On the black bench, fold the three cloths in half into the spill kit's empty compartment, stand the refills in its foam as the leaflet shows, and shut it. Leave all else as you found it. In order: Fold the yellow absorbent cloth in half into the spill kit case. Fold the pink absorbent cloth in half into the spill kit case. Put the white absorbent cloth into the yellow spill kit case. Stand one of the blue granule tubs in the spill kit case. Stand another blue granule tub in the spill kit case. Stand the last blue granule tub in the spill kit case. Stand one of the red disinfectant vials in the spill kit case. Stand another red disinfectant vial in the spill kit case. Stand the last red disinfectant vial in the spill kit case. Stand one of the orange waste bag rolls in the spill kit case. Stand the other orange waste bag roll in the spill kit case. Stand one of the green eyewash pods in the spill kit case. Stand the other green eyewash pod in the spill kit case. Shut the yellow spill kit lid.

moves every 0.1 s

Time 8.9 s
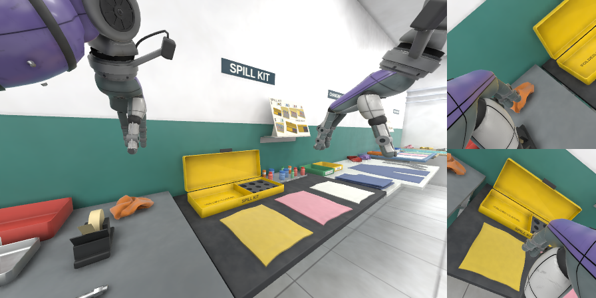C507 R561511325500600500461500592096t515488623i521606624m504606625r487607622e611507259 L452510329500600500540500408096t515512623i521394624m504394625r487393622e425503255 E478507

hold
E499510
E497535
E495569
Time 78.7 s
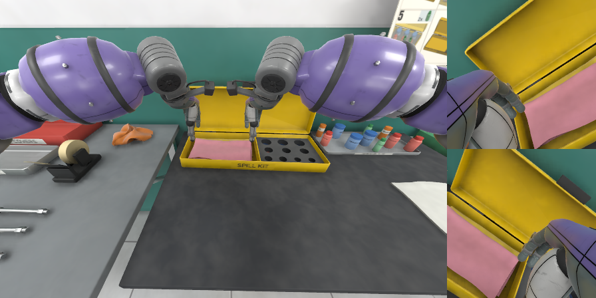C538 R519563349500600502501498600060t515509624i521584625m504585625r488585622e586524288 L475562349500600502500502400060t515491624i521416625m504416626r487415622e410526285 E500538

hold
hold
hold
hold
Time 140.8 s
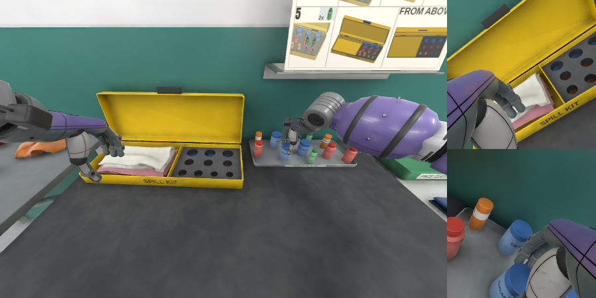C538 R561590366500600501508499600042t516517625i524573625m506574626r490540566e601540278 L435558307500600500500500400060t515491624i521416625m504416625r487415621e376530239 E500538

Rt499505500i500495500m500495500
Rt499501500i500495500m500498500
Rt500503499i500499499
Rt501508498i500498499m500497498r500500498
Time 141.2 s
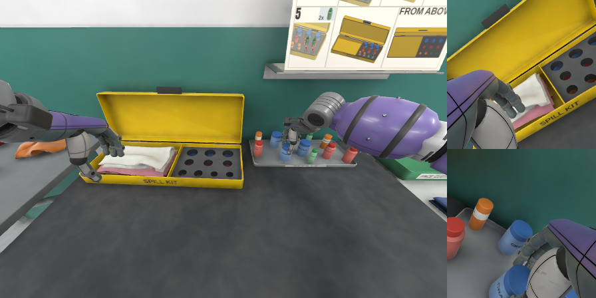C538 R561590366500600501508499600038t515518625i524570626m506571626r490540566e601540278 L435558307500600500500500400060t515491624i521416625m504416625r487415621e376530239 E500538

Rt501513498i499496499m500495498r500500497
Rt501511498r500500497
Ri499495499r500500497
Rm500494499r500500497
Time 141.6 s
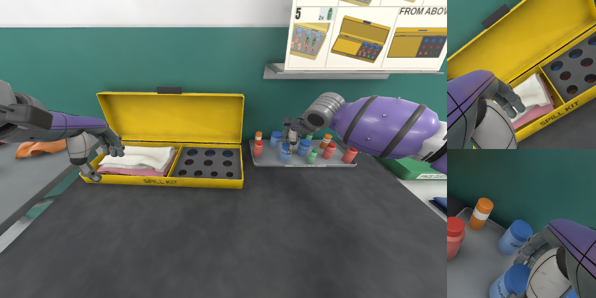C538 R561590366500600501508499600036t515520624i524570625m506571625r490540562e601540278 L435558307500600500500500400060t515491624i521416625m504416625r487415621e376530239 E500538

Rr500500497
hold
Rr500501497
hold
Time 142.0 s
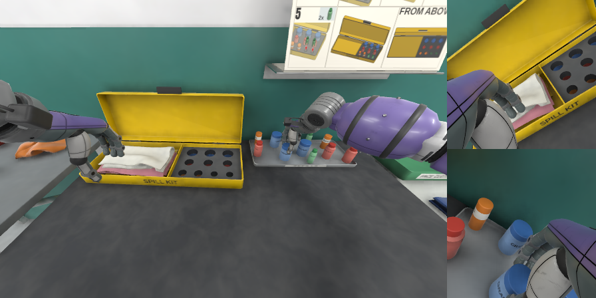C538 R561590366500600501508499600036t516520624i524570625m506571626r490540559e601540278 L435558307500600500500500400060t515491624i521416625m504416625r487415621e376530239 E500538

hold
R500495499r500501498
R500490499
R500487499
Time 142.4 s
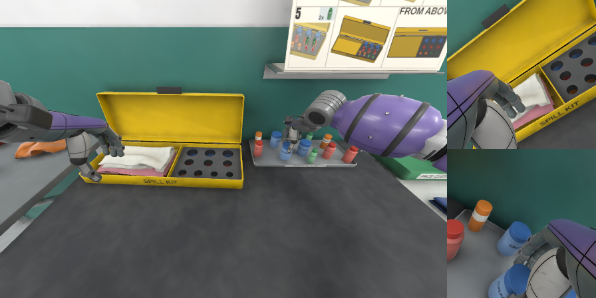C538 R561588366500600501508499600036t516520624i524570625m506571626r490542556e601539278 L435558307500600500500500400060t515491624i521416625m504416625r487415621e376530239 E500538

R499488497r500501499
R496486491
R493483485e507489493
R491481482
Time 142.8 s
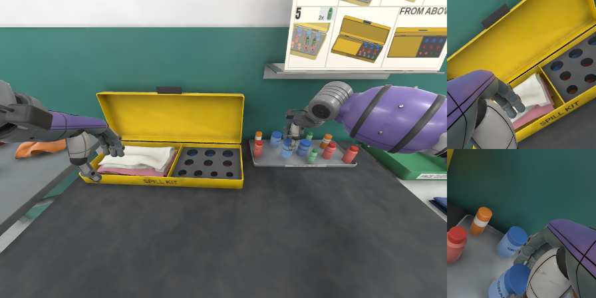C538 R560583363500600501508499600036t516520624i524570625m506571626r490543555e603536276 L435558307500600500500500400060t515491624i521416625m504416625r487415621e376530239 E500538

R488482481
R477488481500496500500
R466494482500492500500
R459496482499491500500
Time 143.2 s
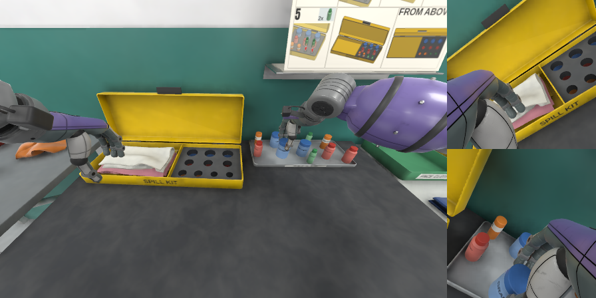C538 R552577355500600502504498600036t516520624i524570625m506571626r490543555e603534275 L435559307500600500500500400060t515491624i521416625m504416625r487415621e376530239 E500538

R460497485499491500500
R458498491500491500500
R456499498500492500500
R455500502500492500500
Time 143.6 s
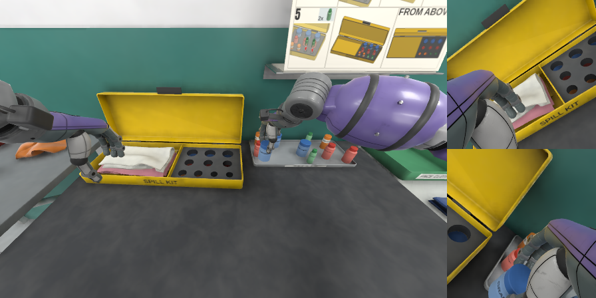C538 R532576350500600501490499599036t516520624i524570625m506571626r490543555e597533281 L435559307500600500500500400060t515491624i521416625m504416625r487415621e376530239 E500538

R455500503500493501500
R456500502500493501500e473496518
R457500502500492500500
R456499502500492500500
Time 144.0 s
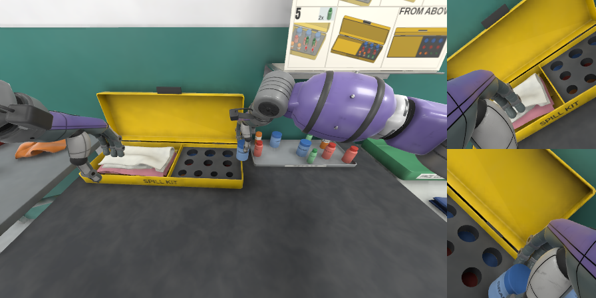C538 R513576350500600501479499598036t516520624i524570625m506571626r490543555e584532289 L435558307500600500500500400060t515491624i521416625m504416625r487415621e376530239 E500538

R457500502500493500500
R456500502500493500500
R456500504500493500500
R459501510500494501500
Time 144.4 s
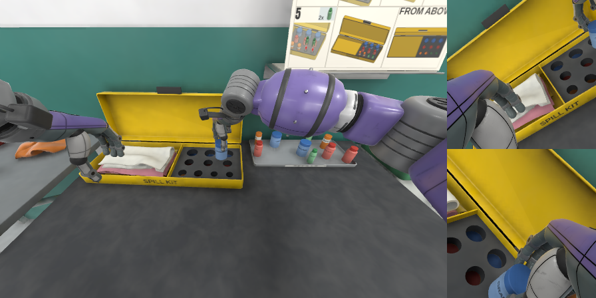C538 R494576351500600500468500595036t516520624i524570625m506571626r490543555e570532295 L435558307500600500500500400060t515491624i521416625m504416625r487415621e376530239 E500538

R463503517501496501500
R465504520501497500500
R465504521501497500500
R465504521501497500500
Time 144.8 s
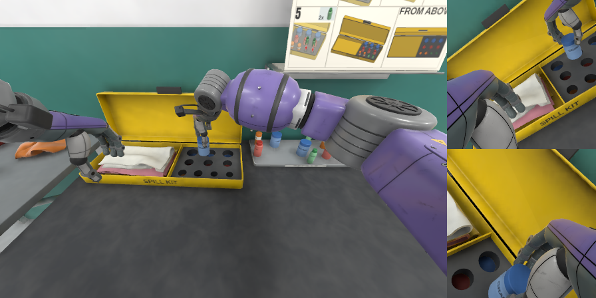C538 R478577359500600501463499593036t516520624i524570625m506571626r490543555e553533298 L435558307500600500500500400060t515491624i521416625m504416625r487415621e376530239 E500538

R466504520501497501500
R476507515
R488511508
R494512506
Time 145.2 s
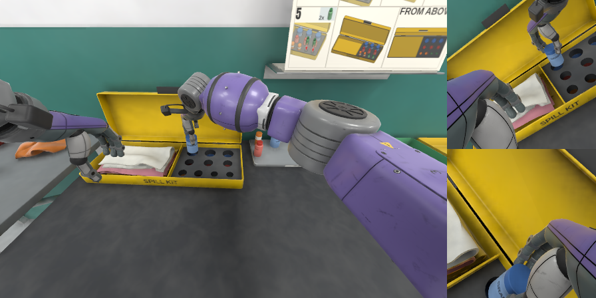C538 R468580365499600501461499592036t516520624i524570625m506571626r490543555e539535298 L435558307500600500500500400060t515491624i521416625m504416625r487415621e376530239 E500538

R495511505500500500500
R496507503
hold
hold
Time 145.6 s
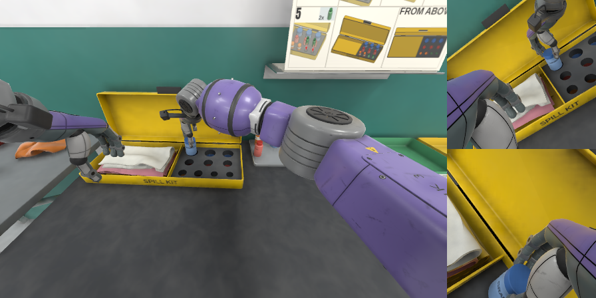C538 R466584366499600501461499592036t516520624i524570625m506571626r490543555e535537297 L435558307500600500500500400060t515491624i521416625m504416625r487415621e376530239 E500538

hold
R501500501501500499500
R501501502501500498500
hold
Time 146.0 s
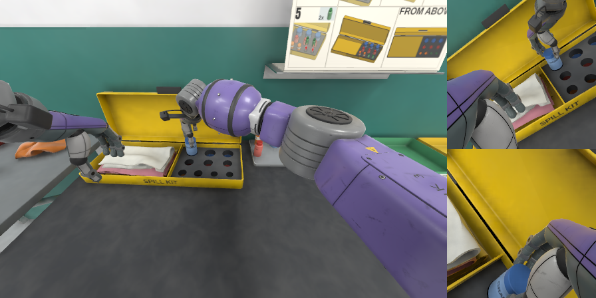C538 R466584367501600502460499592036t516520624i524570625m506571626r490543555e535536297 L435558307500600500500500400060t515491624i521416625m504416625r487415621e376530239 E500538

hold
Rt499510499m500494498
hold
hold
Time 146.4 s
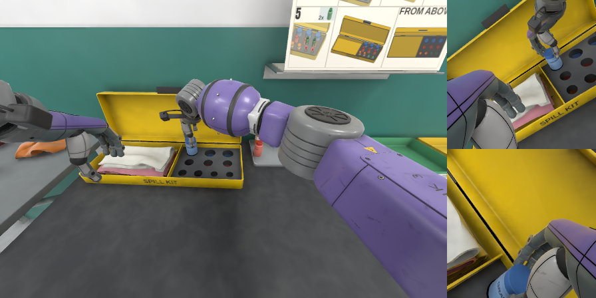C538 R466584367501600502461499592036t515519624i523570625m506570625r490543555e535536297 L435558307500600500500500400060t515491624i521416625m504416625r487415621e376530239 E500538

R500501500
R500502500
R500502500
R500502500
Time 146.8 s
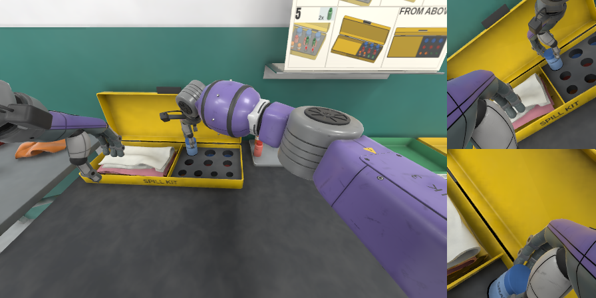C538 R466584367501600502461499592036t515519625i523570625m506570625r490543555e535537297 L435558307500600500500500400060t515491624i521416625m504416625r487415621e376530239 E500538

R500502500
R500503500t501510498
R500504500
R500506500
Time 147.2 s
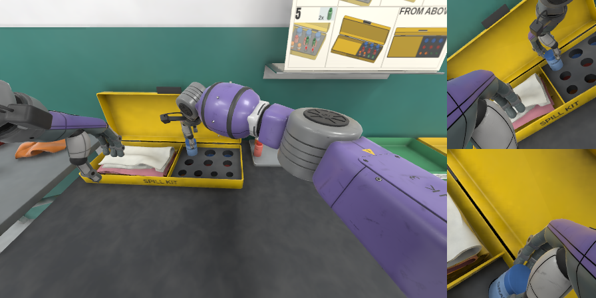C538 R466586367501600502460499592036t515519624i523570625m506570625r490543555e535537297 L435558307500600500500500400060t515491624i521416625m504416625r487415621e376530239 E500538

R500507500
R500507500
R500507500
R500507500
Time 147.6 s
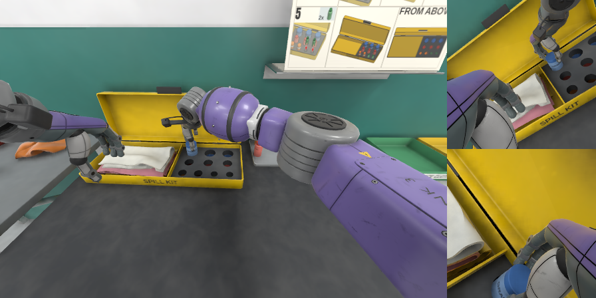C538 R466589367501600502460499592036t515519624i523570625m506570625r490543555e534539297 L435558307500600500500500400060t515491624i521416625m504416625r487415621e376530239 E500538

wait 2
R500500500
hold
Rt501508499i500497499m500496498
Rt500503500i500499500m500498500
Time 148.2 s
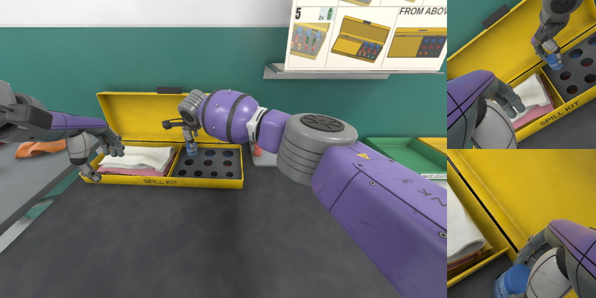C538 R466590367501600502460499592036t515519624i524570625m506570625r490543555e534540297 L435558307500600500500500400060t515491624i521416625m504416625r487415621e376530239 E500538

R500500499t500499500i500501500m500501500
Rt500499500i500501500m500501500
Rt500498500i500502500m500502500
Rt500498500i500503500m500502500
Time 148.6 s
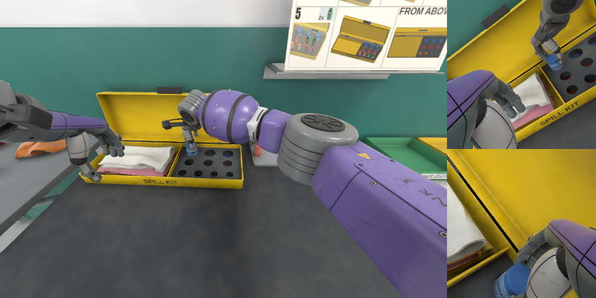C538 R466590367501600502461499592040t515517625i524572625m506572625r490543555e535540297 L435558307500600500500500400060t515491624i521416625m504416625r487415621e376530239 E500538

Rt500497500i500504500m500504500
Rt500498500m500503500
Rt500499500i500503500m500503500r500498504
Rt500501500r500499505
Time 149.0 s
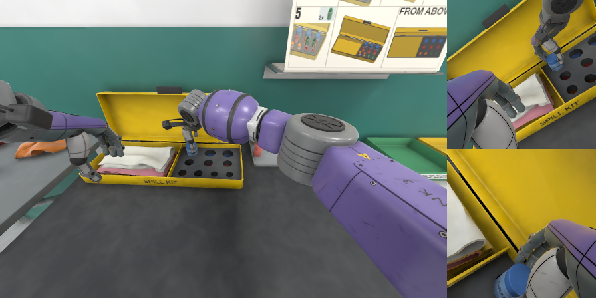C538 R466590367501600502460499592046t515515625i524576625m506576626r490543555e535540297 L435558307500600500500500400060t515491624i521416625m504416625r487415621e376530239 E500538

Rr500499505
Rr500499506
R501499500r500499505
R501493500r500500504
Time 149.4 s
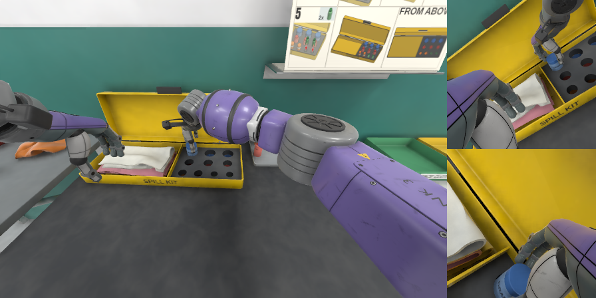C538 R466590367501600502460499592046t515516625i524577625m506577626r490540564e535540297 L435558307500600500500500400060t515491624i521416625m504416625r487415621e376530239 E500538

R500486500r500500502
R500482500
R500483499
R500489500
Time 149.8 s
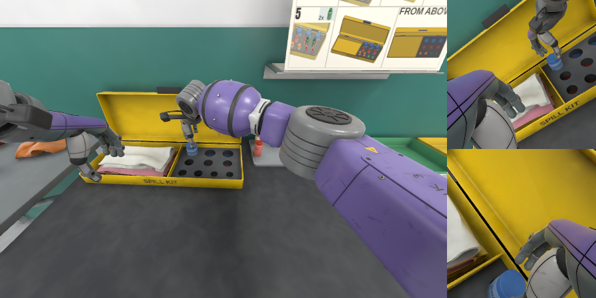C538 R466584367501600502460499592046t515516625i524577625m506577626r490540566e535536297 L435558307500600500500500400060t515491624i521416625m504416625r487415621e376530239 E500538

hold
hold
hold
R512497492500503500500t500495500i500506500m500506500
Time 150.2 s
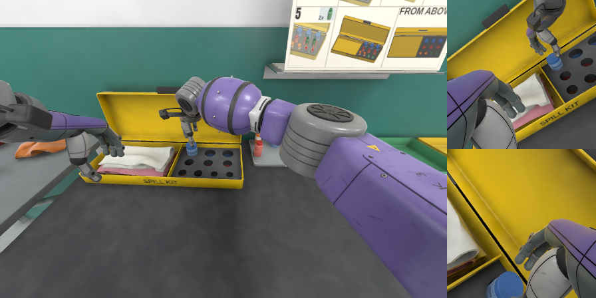C538 R467583366501600502461499592047t515516625i524577625m506577626r490540566e535536297 L435558307500600500500500400060t515491624i521416625m504416625r487415621e376530239 E500538

R524493484500505500500t500494500
R530491482500506501500
R529491481499506501500
R529492481499507501500
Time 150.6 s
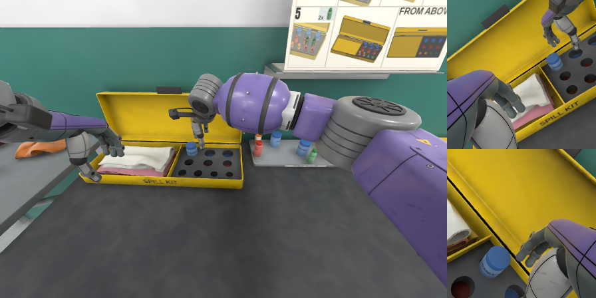C538 R479579359500600502469498595058t515510625i524583625m506583626r490540566e551533298 L435558307500600500500500400060t515491624i521416625m504416625r487415621e376530239 E500538

R530492482499507500500
R537495489499508500500
R545498496500509500500
R549500499500510500500
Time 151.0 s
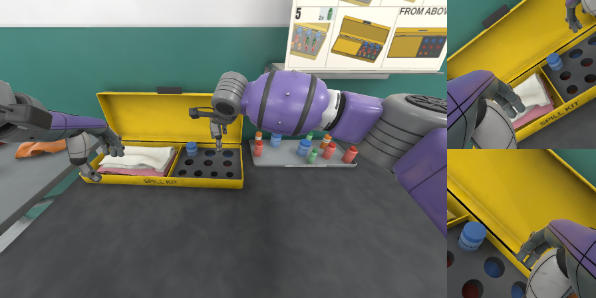C538 R495577355499600502481498598058t515510624i524583625m506583626r490540566e566532296 L435558307500600500500500400060t515491624i521416625m504416625r487415621e376530239 E500538

R549501499499510499500
R550500499499510499500
R549500499499510500500
R549500499500511500500
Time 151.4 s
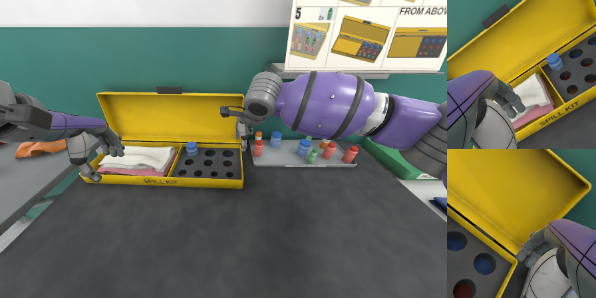C538 R517577354499600502497498600058t515510624i524583625m506583626r490540566e581532291 L435558307500600500500500400060t515491624i521416625m504416625r487415621e376530239 E500538

R548501499500511500500
R549500499499510499500
R548500500499510500500
R546501505500510500500
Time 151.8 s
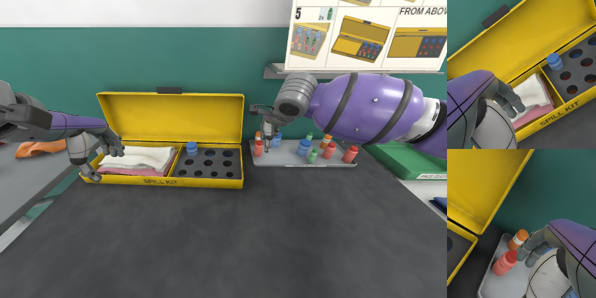C538 R537577355500600501512499599058t515510624i524583625m506583626r490540566e593532284 L435558307500600500500500400060t515491624i521416625m504416625r487415621e376530239 E500538

R543504511500510500500
R543504514500510499500
R543504515500510499500
R541504514500510500500
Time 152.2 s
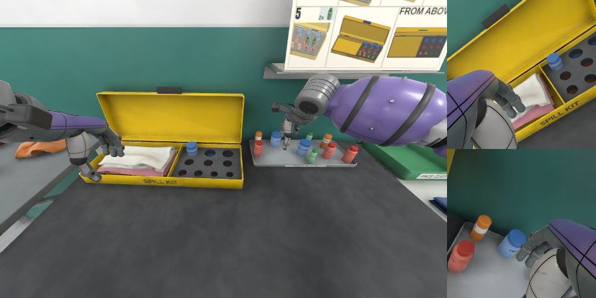C538 R556579361500600501527499596058t515510624i524583625m506583626r490540566e599533280 L435558307500600500500500400060t515491624i521416625m504416625r487415621e376530239 E500538

R541504514500510500500
R541503514500510500500
R540504514500509500500
R532506513500506499500
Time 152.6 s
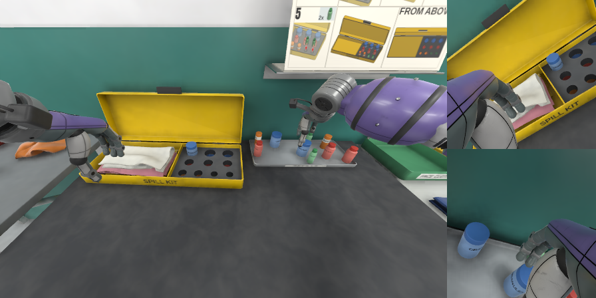C538 R571580366500600501539499592058t515510624i524583625m506583626r490540566e601534278 L435558307500600500500500400060t515491624i521416625m504416625r487415621e376530239 E500538

R523508513
R518509513501500500500
R517510512
R511511507
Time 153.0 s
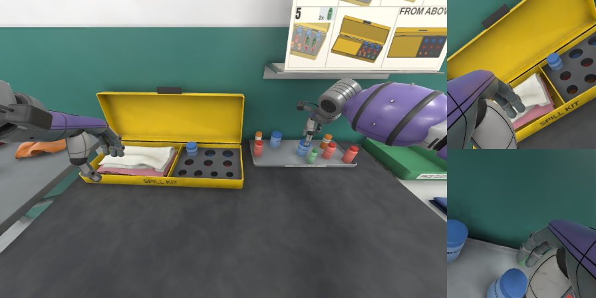C538 R581585372500600501540499592058t515510624i524583625m506583626r490540566e600536279 L435558307500600500500500400060t515491624i521416625m504416625r487415621e376530239 E500538

R504512502
R500513500
R500512500
R500508500
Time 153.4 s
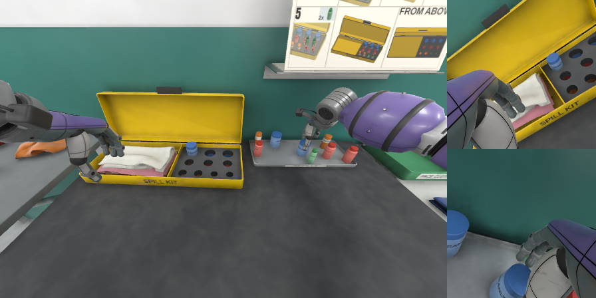C538 R581589372500600501540499592058t515510624i524583625m506583626r490540566e600538279 L435558307500600500500500400060t515491624i521416625m504416625r487415621e376530239 E500538

hold
hold
hold
Rt500506500i500495500m500495500
hold
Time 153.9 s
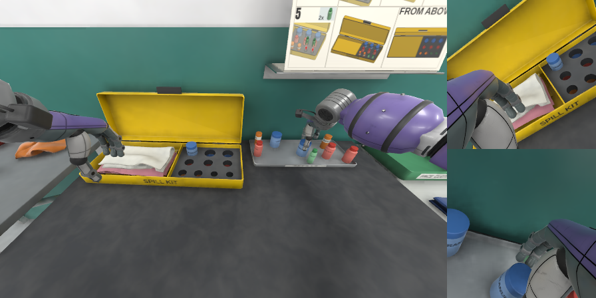C538 R581590372500600501540499592055t515512625i524582625m506582626r490540566e600539279 L435558307500600500500500400060t515491624i521416625m504416625r487415621e376530239 E500538

Rt500506500i500495500m500495500
Rt500504500i500495500m500495500
Rt500504500i500495500m500494500
Rt500504500i500495500m500494500
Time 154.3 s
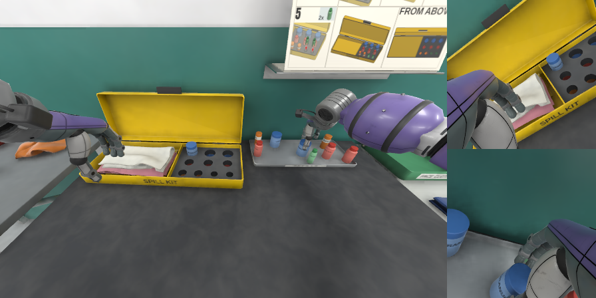C538 R581590372500600501540499592040t515519625i524574625m506574626r490540566e600539279 L435558307500600500500500400060t515491624i521416625m504416625r487415621e376530239 E500538

Rt500504500i500495500m500494500
Rt500499500i500496500m500499500
Ri500495500
Rt500506499i500499500m500497499
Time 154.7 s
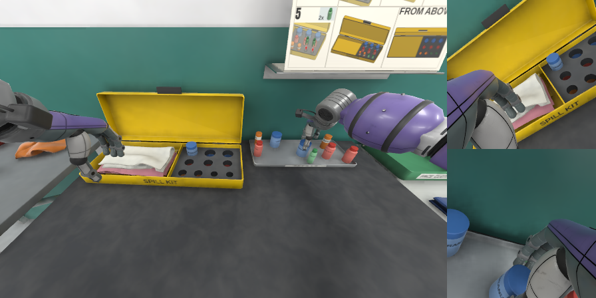C538 R581590372500600501540499592039t515517625i524570626m506572626r490540566e600539279 L435558307500600500500500400060t515491624i521416625m504416625r487415621e376530239 E500538

Rt500512498i499499499m500495498r500500497
Rt500509499i499500500m500496499
Ri499498500r500500497
Rm500495499r500500497
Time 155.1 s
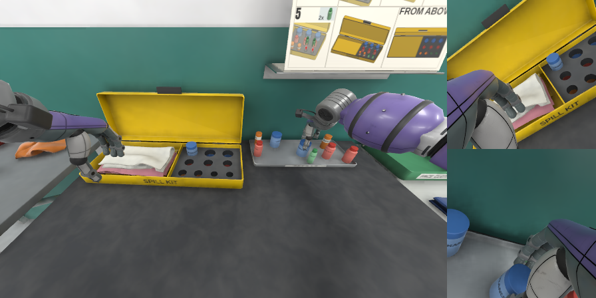C538 R581590372500600501540499592037t515520624i523571626m506572626r490540563e600539279 L435558307500600500500500400060t515491624i521416625m504416625r487415621e376530239 E500538

Ri500497499
Rt501508499r500500497
Rr500501497
hold
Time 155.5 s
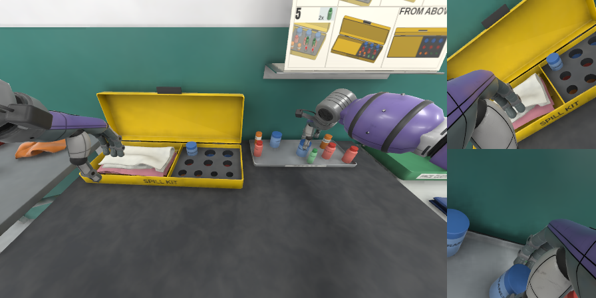C538 R581590372500600501540499592037t516520625i524571625m506571626r490541559e600539279 L435558307500600500500500400060t515491624i521416625m504416625r487415621e376530239 E500538

hold
R499496500t500508499r500501499
R499491500
R499487500
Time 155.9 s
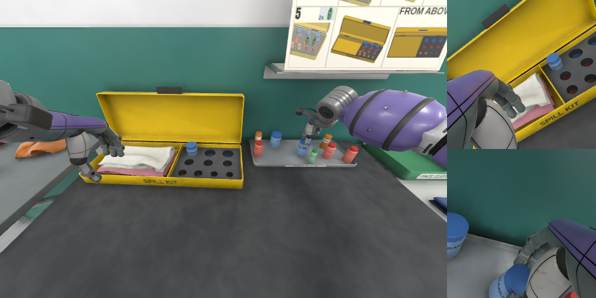C538 R581588372500600501540499592037t516520625i524571625m506571626r490542557e600538279 L435558307500600500500500400060t515491624i521416625m504416625r487415621e376530239 E500538

R498488498
R490489493500498500500
R482491488500495500500e505492496
R479492485500494500500
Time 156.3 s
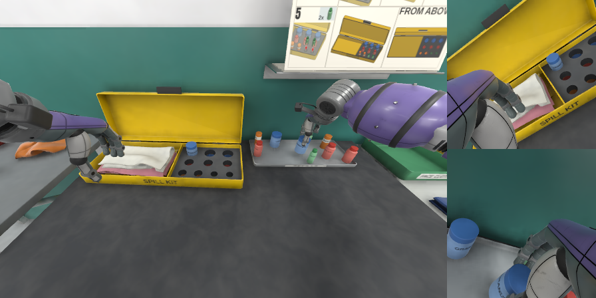C538 R576583369501600502536498593037t516520625i524571625m506571626r490542557e601536278 L435558307500600500500500400060t515491624i521416625m504416625r487415621e376530239 E500538

R478492485500494500500
R478492485499494500500t500509498r500501499
R478492485499494500500i500497499
R478492485500495500500m500494498
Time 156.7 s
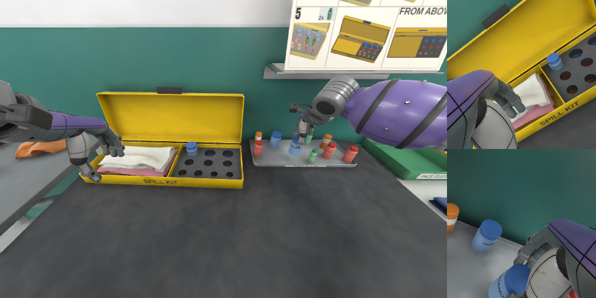C538 R568581363501600501529499596036t516520624i524571625m506572626r490543557e603534276 L435558307500600500500500400060t515491624i521416625m504416625r487415621e376530239 E500538

R477492485500494500500r500500499
R474494486499493500500
R470495486499492501500
R468496486500492500500
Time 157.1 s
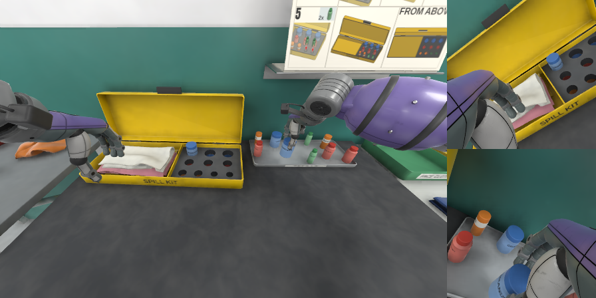C538 R555578356500600501518499598036t516520624i524571625m506571626r490543556e603533276 L435558307500600500500500400060t515491624i521416625m504416625r487415621e376530239 E500538

R467496486500491500500t500510499i499497500
R467496487500491500500
R467496488500491500500
R463498493499491500500t500510498i500496499
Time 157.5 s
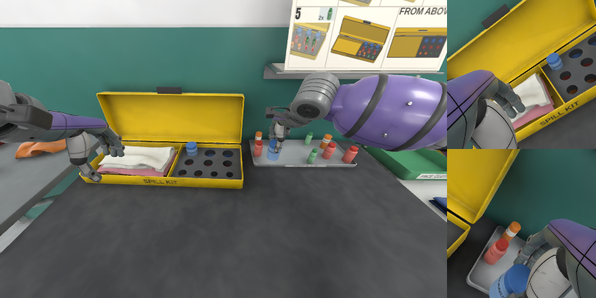C538 R540576350501600502504498600036t516520625i524571625m506571626r490543556e600533278 L435558307500600500500500400060t515491624i521416625m504416625r487415621e376530239 E500538

R459499499499492501500
R456500502500492501500e477497518
R457500503500491500500
R456500502500491500500
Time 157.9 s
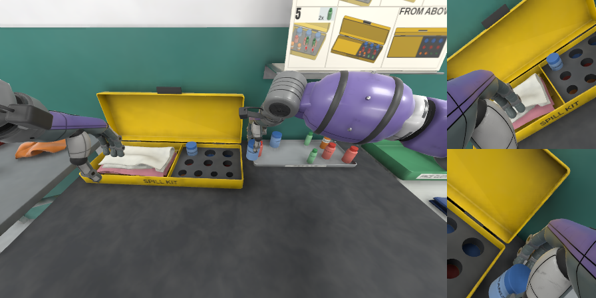C538 R522576351500600501492499600036t516520624i524570625m506571626r490543556e590532286 L435558307500600500500500400060t515491624i521416625m504416625r487415621e376530239 E500538

R456500502500491500500
R456500502500491500500
R458500504500492501500
R464502510500493501500
